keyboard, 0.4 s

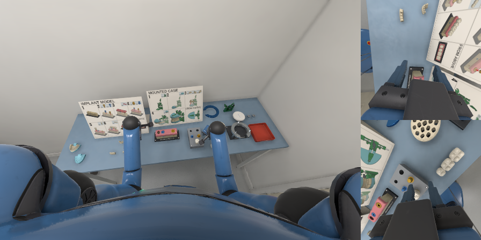R 182 731 366, 0 96 29, 79 18 -58, 38. L -272 706 372, -15 95 26, -11 -28 95, 69. Base. Camera 1717, 0 83 56, 100 0 0

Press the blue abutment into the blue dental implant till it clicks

R> a56 f19 w24 k8 q26 l5 x5 L> a74 r12 s26 i2 l1
